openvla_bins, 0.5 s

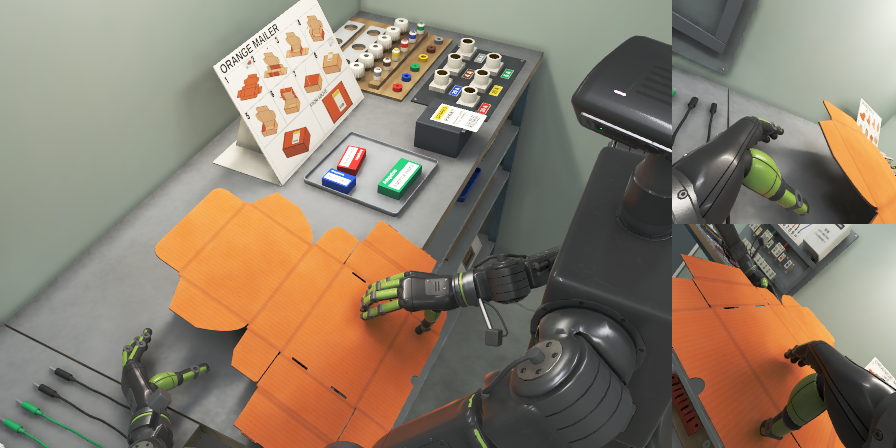R 106 177 1248, -46 52 72, -89 -32 -34, 96, tips 15 -9 123, 21 105 124, 4 106 125, -13 107 122, -28 104 102. L -274 216 1154, 41 -37 83, 88 42 -24, 96, tips 15 12 123, 21 -105 124, 4 -106 125, -13 -107 122, -28 -104 102. Base. Camera 1797, 0 -74 -67

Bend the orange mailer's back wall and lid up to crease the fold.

128 128 128 128 128 128 255 129 128 129 128 128 128 128 128 128 128 128 128 128 128 128 147 100 153 130 128 128 255 128 128 128 128 128 128 128 128 128 128 128 128 128 128 128 128 128 128
